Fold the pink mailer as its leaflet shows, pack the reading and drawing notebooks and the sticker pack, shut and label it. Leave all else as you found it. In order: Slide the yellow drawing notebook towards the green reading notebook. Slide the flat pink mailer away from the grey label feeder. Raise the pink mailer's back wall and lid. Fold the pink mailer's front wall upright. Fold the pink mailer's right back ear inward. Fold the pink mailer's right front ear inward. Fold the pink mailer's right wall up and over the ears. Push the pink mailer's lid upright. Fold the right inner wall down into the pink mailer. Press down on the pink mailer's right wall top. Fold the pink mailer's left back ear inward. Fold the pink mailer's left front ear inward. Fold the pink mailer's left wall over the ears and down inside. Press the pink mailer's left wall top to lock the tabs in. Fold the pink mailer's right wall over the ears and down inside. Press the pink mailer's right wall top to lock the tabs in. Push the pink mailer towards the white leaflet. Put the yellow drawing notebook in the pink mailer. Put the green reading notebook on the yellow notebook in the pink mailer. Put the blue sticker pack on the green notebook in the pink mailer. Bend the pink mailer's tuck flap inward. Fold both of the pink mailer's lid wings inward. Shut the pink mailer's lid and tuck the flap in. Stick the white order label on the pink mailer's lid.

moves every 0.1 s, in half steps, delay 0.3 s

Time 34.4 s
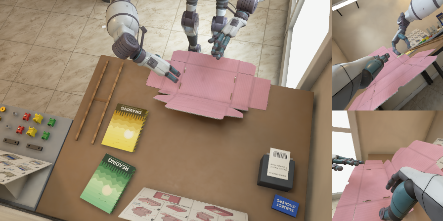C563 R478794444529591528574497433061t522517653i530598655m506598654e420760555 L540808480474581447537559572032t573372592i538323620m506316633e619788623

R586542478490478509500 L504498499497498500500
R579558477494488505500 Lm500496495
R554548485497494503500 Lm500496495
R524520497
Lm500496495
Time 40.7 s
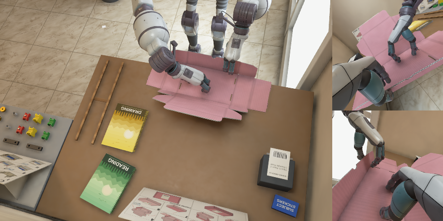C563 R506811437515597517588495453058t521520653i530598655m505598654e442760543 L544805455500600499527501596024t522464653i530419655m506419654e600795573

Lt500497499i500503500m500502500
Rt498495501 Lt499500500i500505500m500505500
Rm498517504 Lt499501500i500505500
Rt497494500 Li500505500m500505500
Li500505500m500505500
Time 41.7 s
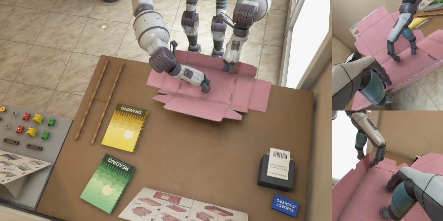C563 R506811437514597518588496453058t521519654i530598655m506598654e442760542 L544805455500600502527498596019t521468654i530429655m506428655e599795571

Rt498493500 Lt501489498i500504498m500501499
Lt501480495i500509496m500503498
Rt498493500m498518504 Lt502472491i499513493m501506496
Rt498493499 Lt502475492i499511495
Rm498519504 Lt502478493i499511496m500505498
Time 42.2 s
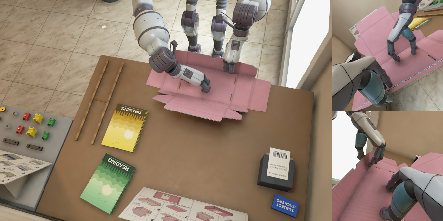C563 R506811437514597518588496453059t521518653i530598655m506598654e442760542 L544805455500600502527498596010t522465654i530436654m506433654e599795571

Li500512495
Lt503478492i500513494m500504499
Rt499498501 Lt503478492
Rm498516504
Rt501504500i500497499m499503501
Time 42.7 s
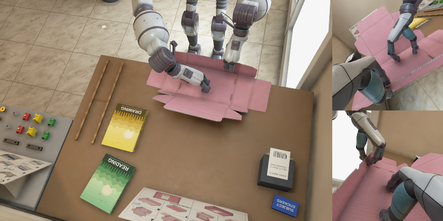C563 R506811437515597517588495453064t520514652i530598655m506598654e442760543 L544805455500600502527498596000t521458652i528441652m506439652e599795571

Rt501508500i500495500m500499500
R500532503t502513499i499493499m500497499
R500506503t501512500
R496476504i500498500m500497501
R477444507t500497501i500505501m500499502e467484500
R458422511501502499500t500492500i500507500m500502501e453478505 L499506499504504499500
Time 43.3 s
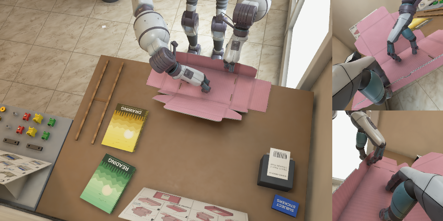C563 R506811437513597519588497453056t521519653i530592654m506598653e442760542 L544805455500600502527498596000t521458652i527441652m506439652e599795571

R447436516503508497500t500493500i500506500 L499508499509510498500
R466470510m500502500 L500508497509508498500
R490498504503502500500
hold
hold
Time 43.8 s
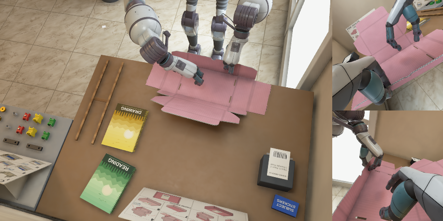C563 R497796439514597519587498450059t521518653i530598654m506598654e433757544 L544805454501600505531495595000t521458652i527440652m506439652e600794568

hold
hold
R514516498500496500500 L500502506497496500500
R523524498500494500500 L500502508494492500500
R494498505500502500500 L499504501504502499500
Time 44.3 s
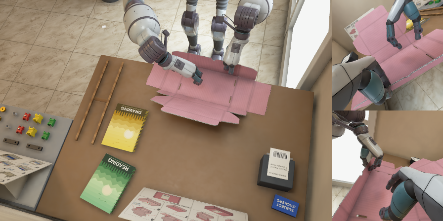C563 R498796439514597520587498450060t521518653i530598654m506598654e432757544 L544806453501600506531494595000t521458652i527440652m506439652e600794567

R453464511501514499500 L499502490513516496500
R436460507504526499500 L497500479516520496500
R446480503506534497500 L493504474514516498500
R457492501506538497500 L490502466509510498500
R463494498506538497500 L490504463504504499500t502478492i502515493
